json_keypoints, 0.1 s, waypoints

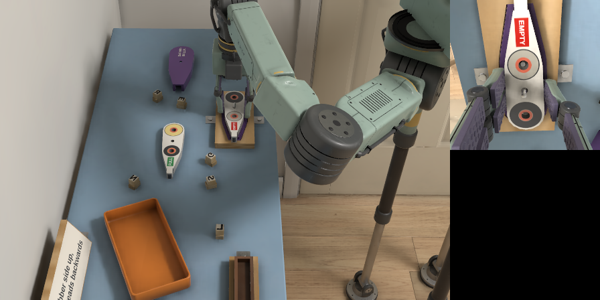R 536 -149 39, -1 0 -100, 94 -34 0, 41. Camera 858 862 914, -21 -70 -69, -96 28 0
{"arm": {"points": [536.5, -148.5, 158.9, 507.0, -138.4, 39.0, 564.7, -159.1, 38.8]}}

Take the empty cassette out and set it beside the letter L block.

{"arm": {"points": [536.2, -148.8, 183.9, 509.9, -139.1, 64.0, 562.0, -158.3, 63.9]}}
